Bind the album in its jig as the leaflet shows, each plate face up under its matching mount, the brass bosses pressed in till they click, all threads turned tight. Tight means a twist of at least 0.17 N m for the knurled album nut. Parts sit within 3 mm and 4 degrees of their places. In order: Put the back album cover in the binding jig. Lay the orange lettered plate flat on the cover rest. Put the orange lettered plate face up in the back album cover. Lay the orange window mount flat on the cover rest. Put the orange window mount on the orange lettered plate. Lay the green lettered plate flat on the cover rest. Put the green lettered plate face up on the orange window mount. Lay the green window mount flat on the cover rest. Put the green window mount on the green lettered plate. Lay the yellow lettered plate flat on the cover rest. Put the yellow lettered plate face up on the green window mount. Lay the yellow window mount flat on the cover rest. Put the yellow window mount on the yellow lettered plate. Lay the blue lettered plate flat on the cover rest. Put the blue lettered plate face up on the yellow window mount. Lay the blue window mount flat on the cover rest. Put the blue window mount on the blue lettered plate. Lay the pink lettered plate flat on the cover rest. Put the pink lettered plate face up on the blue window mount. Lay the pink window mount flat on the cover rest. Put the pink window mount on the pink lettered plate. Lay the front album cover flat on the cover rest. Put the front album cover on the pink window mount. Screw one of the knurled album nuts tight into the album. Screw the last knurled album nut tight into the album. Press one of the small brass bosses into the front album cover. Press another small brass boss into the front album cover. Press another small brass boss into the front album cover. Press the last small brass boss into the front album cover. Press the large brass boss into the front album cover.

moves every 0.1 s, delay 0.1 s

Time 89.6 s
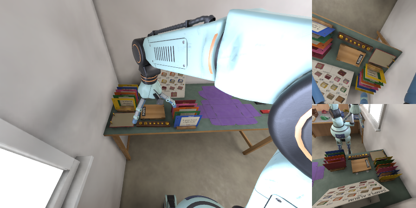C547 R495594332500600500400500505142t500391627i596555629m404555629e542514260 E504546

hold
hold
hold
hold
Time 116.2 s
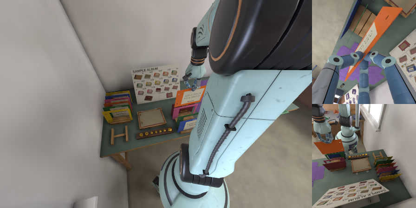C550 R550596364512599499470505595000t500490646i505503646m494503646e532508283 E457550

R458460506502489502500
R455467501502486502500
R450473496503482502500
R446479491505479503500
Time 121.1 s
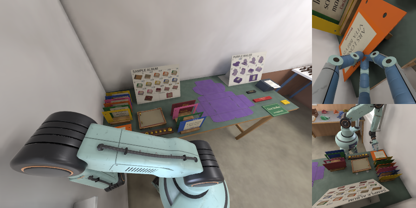C550 R439675310471554579519584449001t500490646i506505647m494505647e456555267 E457550

hold
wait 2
Rt500504498i495495496m505495496
Rt500498499i501499498m499499498
Rt500492500i508503499m492503499
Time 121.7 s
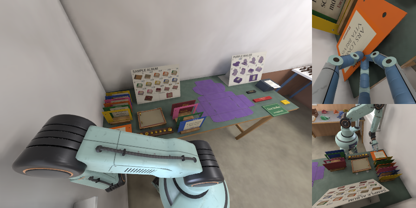C550 R439676310471554579519584449002t500490646i506506647m493506646e456556267 E457550

Rt500491501i511504500m490504500
Rt500492501i511504500m490504501
Ri506503500m494502501
Rt500499500i502501500m498501500
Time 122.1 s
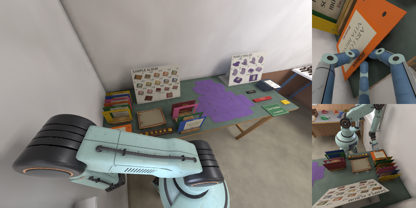C550 R439676310471554579519584449022t500481647i516509646m484509646e456556267 E457550

hold
R502501496
R504503490
R505499486
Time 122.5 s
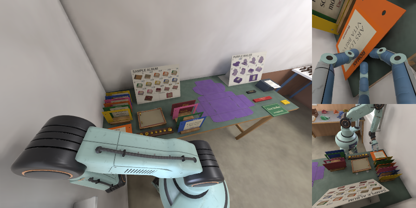C550 R439676308471555579519584449024t500480647i517510646m483510646e455556267 E457550

R505490485
R504483488
R503481492
R502485497
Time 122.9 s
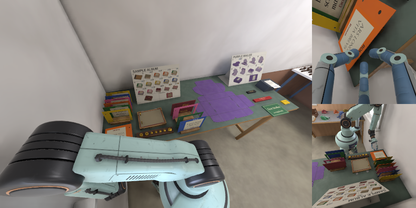C550 R441671303471554579519584449024t500480647i517510646m483510646e458552261 E457550

R500493499
hold
hold
hold
R499497503495506507500t500488500i510506500m489506500
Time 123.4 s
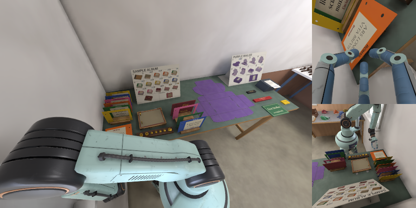C550 R442668302471555579519584449024t500480647i517510646m483510646e461548261 E457550

R499493506489513515500t500476500i521512500m479512500
R499490509483520522500t500466500i529517500m470517500
R499487511479525527500t500463499i533519500m467519500
R499486512478529529500t500463500i534520500m466520500
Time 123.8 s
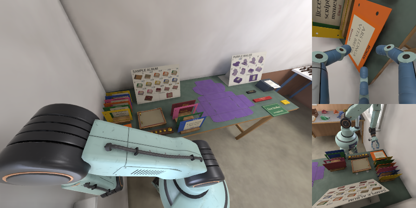C550 R441666304473561575492576436065t500458647i535520647m465520647e465542266 E457550

R499486512478531527500t500463494i534520494m466520494
R498486512478533526500t500468488i534520485m466520485
R498486512479534524500t500477487
R499487512479536523500t500486491i514508490m486508490
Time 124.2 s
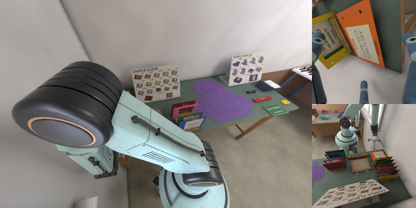C550 R441660309477574563435537433142t500411642i577545643m423544642e476530276 E457550

R499489512479537522500t500495495
R498492512480537519500t500497497
R498495512481539517500t500499498i501500499
R498500512482540516500
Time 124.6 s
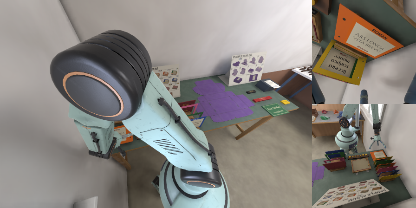C550 R440656314483586548403493477142t500398632i590552633m410552633e487523283 E457550

R499504512483541515500
R499508512483541512500
R499510512483543510500
R499511512485543508500
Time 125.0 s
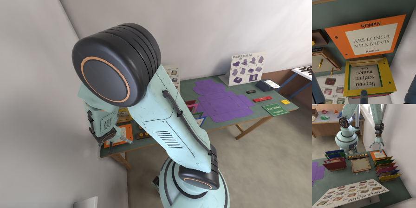C550 R440657319489594532413475543142t500397632i590552632m410552633e489523289 E457550

R499512512485544507500
R499513511486544505500
R499513511486545503500
R498514511487544501500
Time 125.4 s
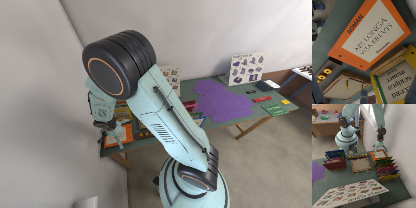C550 R439663324495599515464484592142t500397632i591552632m410552633e485528297 E457550

R498516511489541500500
R499520507493526499500
R501522503497512499500
R501514500499504500500
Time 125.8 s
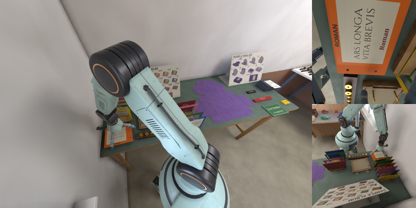C550 R438671327500600500522500598142t500397632i591552632m410552633e480537306 E457550

hold
R500500500
hold
R500501500t500506505i495497504m505497503
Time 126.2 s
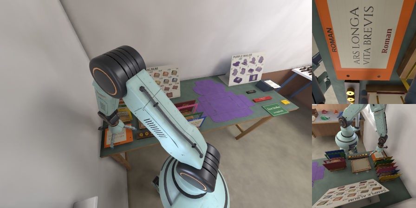C550 R439674328500600500524500597142t500397632i591552632m410552633e479538306 E457550

R499505499t500512509i489494508m510494507
R499510499500501500500t500512509m510494507
R499511500t500511508i491495507m510494508
R500509500t500510507i489494508m510494508
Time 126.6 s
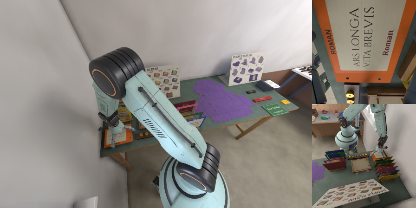C550 R438676327500600500524500597142t500407639i582548639m417548638e478539307 E457550

R500505500501500500500t500503502i496497503m504498503
Rt500501499i495497502m503498501
Rt500502500i495496502
hold
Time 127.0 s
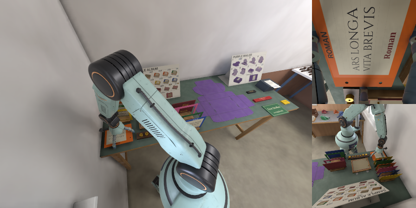C550 R438678327499600500524500597142t500411642i578546642m423544643e477541307 E457550

hold
R501489499500499499500t500503501i497497502
R502477499500495499500
R507470498500481500500
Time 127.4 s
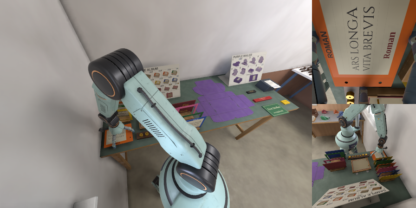C550 R439673327500600501521499598142t500411642i578545642m423544642e479537306 E457550

R514468496499467500500
R518470495499460500500
R518472495499456500500
R518474494500455500500
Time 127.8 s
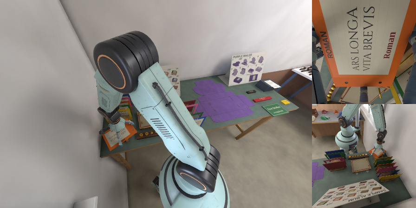C550 R446660325499600500464500593142t500411642i578545642m423544642e490527301 E457550

R519475495500455500500i497496502
R521477498500455499500
R524479501500456499500
R527482505499455499500
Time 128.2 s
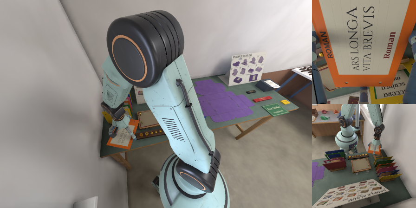C550 R455650324499600500413499549142t500411642i578544642m424544642e501519296 E457550

R531486510499455500500
R535490515500455500500
R538493519500455500500
R541497523500455499500
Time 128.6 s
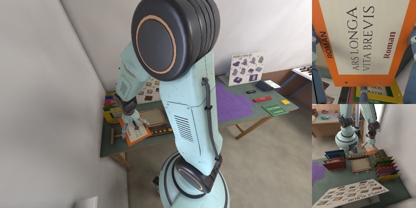C550 R470645331498600499402498481142t500411642i578544642m424544642e511515295 E457550

R544500527500456499500t500503502i498497502
R544505531500456500500
R543511535501456500500
R535519537501462499500
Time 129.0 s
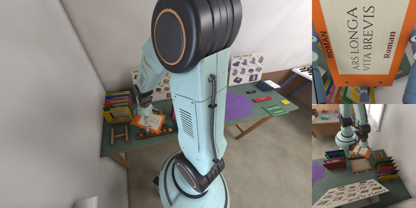C550 R489647344498600499435498424142t500411643i579545642m424544643e516515301 E457550

R527528538501467499500
R517535538501475499500
R509537535501483499500
R503532527501489500500
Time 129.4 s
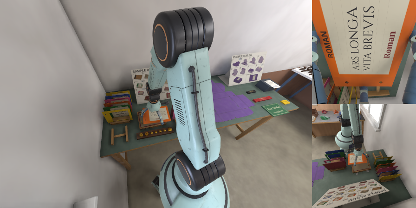C550 R497659359500600498468498405142t500411643i579545642m424544643e515522314 E457550

R500523518501495500500
R499511509501498500500
hold
R500501500
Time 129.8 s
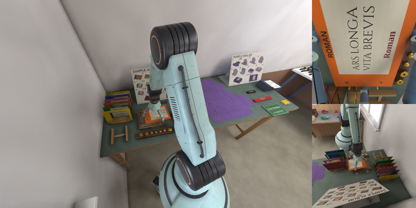C550 R497667365499600499475499403142t500411643i579545642m424544643e512530325 E457550

hold
hold
hold
R493499498501500499500
R486499496
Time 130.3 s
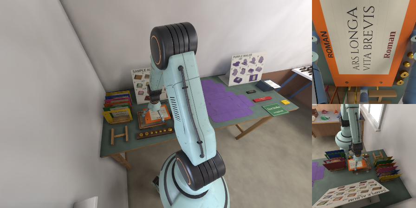C550 R497667365499600499475499403142t500411643i579545642m424544643e512530325 E457550

R482500496
R482500496501501500500
R484501496
R487501497
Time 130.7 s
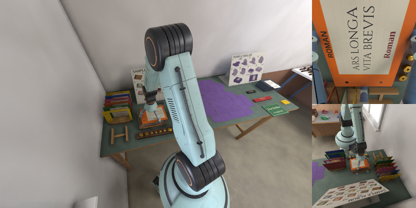C550 R490667363500600501474501403142t500411643i579545642m424544643e507530323 E457550

R492501498
hold
hold
hold
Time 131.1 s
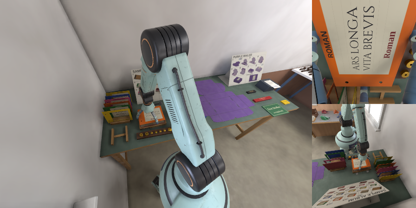C550 R487667363500600501474501403142t500411643i579545642m424544643e506530323 E457550

R500501500
R500504501
R501505501t501503501i496498502m501498501
R501505500
R500505500
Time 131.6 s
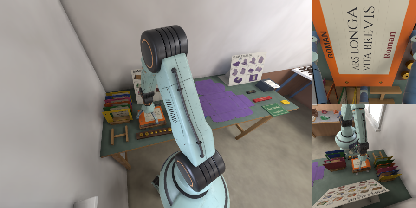C550 R487669363500600501474501403142t500412643i579545642m424543643e506531324 E457550

R500506500
R500506500
R500505500
R500505500
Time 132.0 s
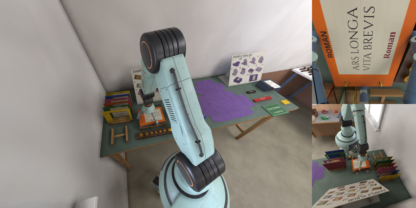C550 R487671363500600501474501403142t500412643i578545642m423543643e505533325 E457550

R500506500
R500506500
R500505500
R500504500
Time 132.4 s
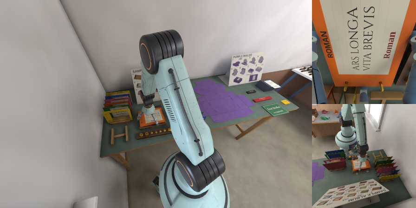C550 R487674363500600501474501403142t500412643i578545642m423543643e504535327 E457550

hold
Rt501503501i497496502m502500501
hold
Rt501503501i498497501
Rt500501501i499499501m501500501
Rt500499500i500501500m499500500
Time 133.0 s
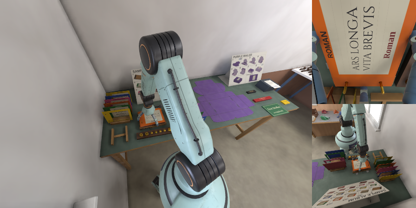C550 R487675363500600501474501403142t500412642i578545642m424544643e504535327 E457550

Rt500497498i502502498m497501498
Rt500495497i503502497m496502496
Rt500491494i507504494m493504494
Ri506503495
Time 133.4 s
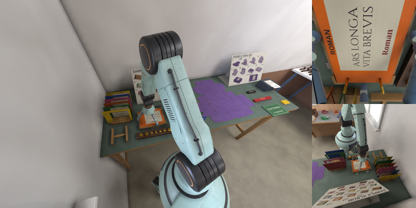C550 R487675363500600501474501403142t500408640i581547640m421545641e504535327 E457550

Rm495503496
Rm497502498
hold
hold
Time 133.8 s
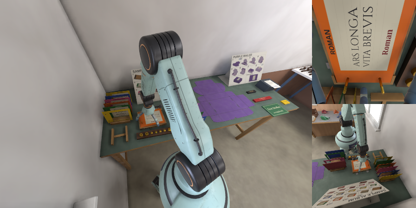C550 R487675363500600501474501403142t500401636i586550635m415549636e504535327 E457550

R500495500
R500487500
R500480500
R500475500
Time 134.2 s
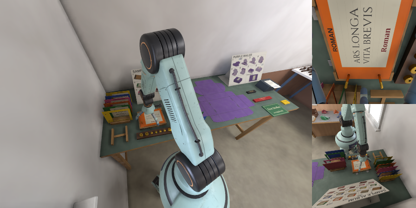C550 R487670363500600501474501403142t500401636i586550635m414549636e506532324 E457550

R500476500
R500482500
R500490500
hold
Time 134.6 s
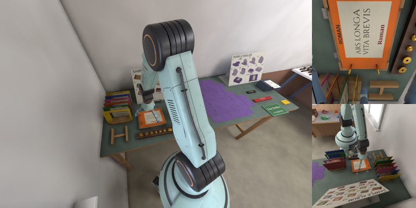C550 R487662363500600501474501403142t500401636i586550635m414549636e508527319 E457550

hold
R498493501500508499500t500504503i498499502m503499502
R496485502500517499500t500514509i490494508m511494508
R494478502499526499500i490494508m511494508
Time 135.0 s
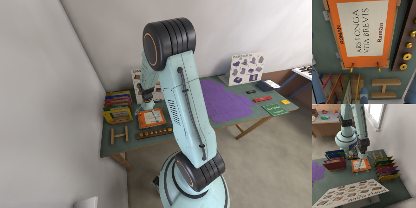C550 R486659363501600501466501406142t500403638i585549636m415549637e508527318 E457550

R492473502499533498500t500512507i489494508m510494507
R491469502499537498500t500509503i490494505m509495505
R490468503500538498500i490494504m508495504
R488469504500540497500t500505501i491495502m508496502
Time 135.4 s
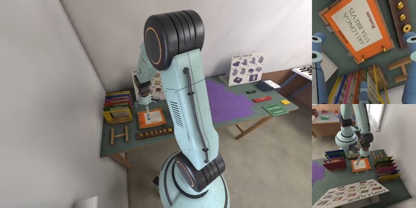C550 R482645364503600499420502440142t500420646i570540646m429541646e511522312 E457550

R486472504500541497500t500503500i488493501m512493501
R482477505500539497500t500504500i489494500m511494500
R477480506500540497500t500509500i490494500m510494500
R472486508501540497500t500510500i490494500m509495500
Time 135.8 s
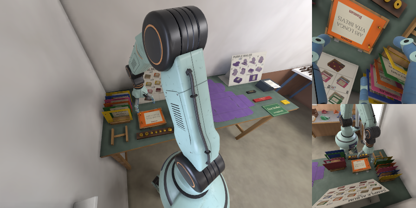C550 R474634366506600496400506498121t500426647i557533647m443533647e509521310 E457550

R468491509501539497500t500509500i490494500m510494500
R463496510501539497500t500508500i490494500m510494500
R459500512502540496500t500508500i490494500m510494500
R455503513503540496500t500508500i490494500m510494500
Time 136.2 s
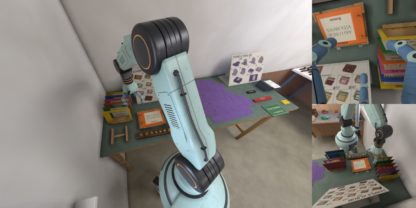C550 R461631369509599494413510549098t500437647i547527647m453527647e503525313 E457550

R453504512503539496500t500509500i490494500m510494500
R452503513503538496500t500509500i490494500m510494500
R453502513503535497500t500510500i489494500m511494500
R456501511503530497500t500509500i489494500m511494500
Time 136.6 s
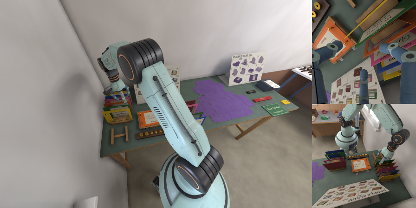C550 R438632375512599492461512591069t500450647i533519647m466519647e487542322 E457550

R463502510502522498500t500512500i489494500m511494500
R478508506501512499500t500512500i489494500m511494500
R492514502t500512500i495497500m505497500
R499510501501501501500t500513500i496497500m505497500
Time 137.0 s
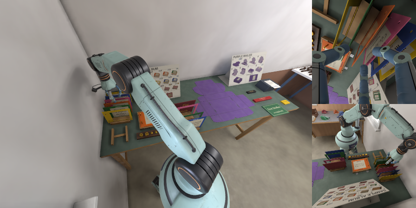C550 R427635378513599491482512598044t500462647i522513647m477513647e480552325 E457550

R500504500t500513500
Rt500503499i494497498m506497498
R500500500t500513494i481490490m519489490
R500501500t500505499i495497498m506497498
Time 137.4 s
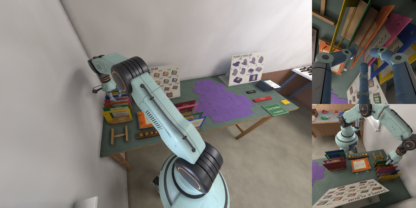C550 R427637378512599491483510598023t500475645i514508644m485509644e480553326 E457550

R499506500501499500500t500513496i488493494m512493494
R498512499502498500500t500497503i510506505m490506505
R497515499502499500500i510506504
R498515499502499500500t500494503
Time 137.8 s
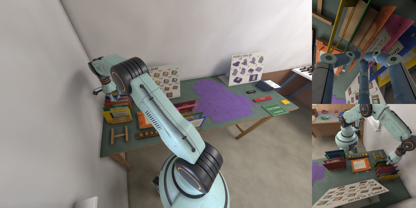C550 R426641378512599494481509598019t500480646i514508645m486508645e479554325 E457550

R499514500
R500512500
R500507500
hold
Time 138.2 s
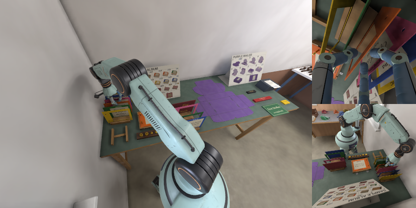C550 R426646378512599495480507598028t500478647i519511646m481511647e478555326 E457550

hold
Rt500505500i497498500m504497500
hold
Rt500505500i496498500m504497500
Rt500505500i496498500m505498500
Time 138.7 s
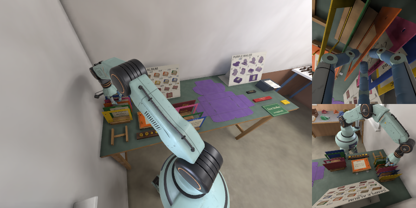C550 R426646378512599495480507598020t500483647i516509646m485508647e478555326 E457550

Rt500505500i496498500m505498500
Rt500505500i496498500m505498500
Rt500505500i496498500m505497500
Rt500505500i496498500m505497500
